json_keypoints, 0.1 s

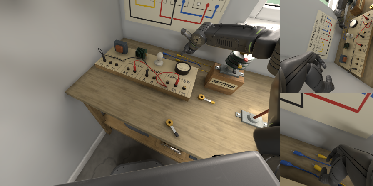R 675 -348 62, 16 34 -93, 71 -69 -14, 10, tips 15 23 91, 14 55 92, 5 37 62, -8 34 55, -18 33 50. L 584 157 383, 37 21 -90, -55 84 -4, 13, tips 14 -21 91, 14 -57 92, 5 -37 62, -8 -34 56, -18 -33 50. Base. Camera 126 -11 483, 58 -9 -81, -15 -99 0
{"right": {"points": [656.5, -388.9, 172.7, 664.7, -337.4, 63.5, 685.9, -358.1, 59.5], "thumb": [14.6, 23.4, 90.7], "index": [14.5, 55.2, 91.5], "middle": [5.4, 36.7, 62.1], "ring": [-8.2, 33.8, 55.4], "little": [-18.2, 32.7, 50.2]}, "left": {"points": [539.5, 132.8, 491.5, 575.3, 171.4, 382.4, 593.5, 143.5, 383.6], "thumb": [13.9, -21.1, 90.6], "index": [14.2, -57.4, 91.9], "middle": [5.0, -36.8, 61.9], "ring": [-8.1, -34.0, 55.5], "little": [-17.6, -33.2, 50.1]}, "base": [0.0, 0.0, 0.000]}

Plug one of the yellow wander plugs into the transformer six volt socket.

{"right": {"points": [656.6, -392.3, 149.7, 669.1, -338.9, 42.0, 688.7, -361.0, 37.4], "thumb": [14.7, 23.6, 90.3], "index": [14.3, 55.2, 91.6], "middle": [5.3, 36.6, 62.5], "ring": [-8.2, 34.1, 55.3], "little": [-18.1, 33.3, 49.5]}, "left": {"points": [539.9, 132.6, 491.5, 575.5, 171.4, 382.3, 593.9, 143.4, 383.5], "thumb": [14.0, -21.0, 90.6], "index": [14.1, -57.8, 91.9], "middle": [5.0, -36.8, 62.0], "ring": [-8.1, -34.1, 55.0], "little": [-17.9, -33.2, 49.6]}, "base": [0.1, 0.1, 0.001]}
